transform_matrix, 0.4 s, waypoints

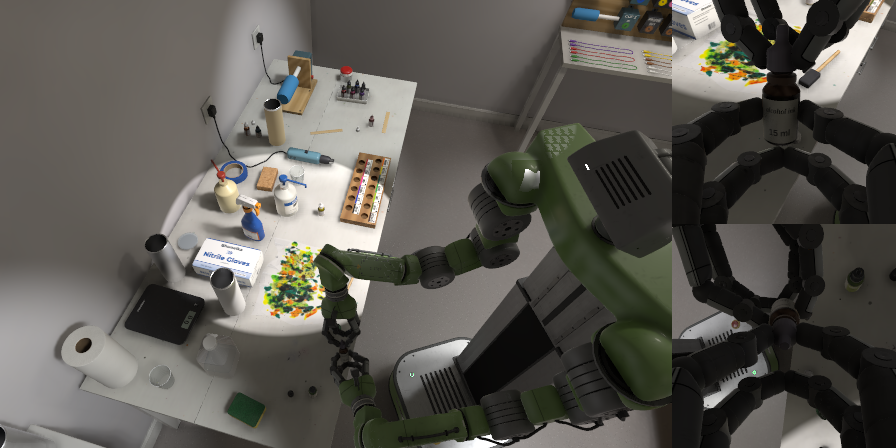R 470 -121 202, 0 48 -88, 91 -36 -20, 10, tips 18 -12 145, 18 14 146, -18 5 143, -18 -5 143. L 476 -73 160, -1 -88 -47, -100 0 1, 18, tips 18 14 146, 18 -19 147, -18 -4 143, -18 5 142. Base. Camera 611 261 1328, -16 -55 -82, -96 27 1
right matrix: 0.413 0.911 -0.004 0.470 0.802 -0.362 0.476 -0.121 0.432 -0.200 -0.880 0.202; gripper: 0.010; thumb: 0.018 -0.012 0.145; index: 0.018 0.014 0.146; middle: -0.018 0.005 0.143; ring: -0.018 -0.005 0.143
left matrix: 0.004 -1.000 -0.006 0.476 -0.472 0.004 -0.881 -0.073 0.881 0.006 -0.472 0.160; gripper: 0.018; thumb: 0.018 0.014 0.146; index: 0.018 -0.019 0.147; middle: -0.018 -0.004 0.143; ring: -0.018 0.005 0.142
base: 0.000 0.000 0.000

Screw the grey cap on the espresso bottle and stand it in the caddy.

right matrix: 0.549 0.836 -0.007 0.468 0.735 -0.479 0.480 -0.119 0.397 -0.269 -0.877 0.202; gripper: 0.000; thumb: 0.019 0.017 0.128; index: 0.018 -0.028 0.118; middle: -0.018 -0.028 0.119; ring: -0.018 0.028 0.119
left matrix: 0.004 -1.000 -0.002 0.476 -0.472 0.000 -0.882 -0.073 0.882 0.005 -0.472 0.161; gripper: 0.003; thumb: 0.018 -0.015 0.130; index: 0.017 0.027 0.118; middle: -0.018 0.026 0.122; ring: -0.018 -0.024 0.122
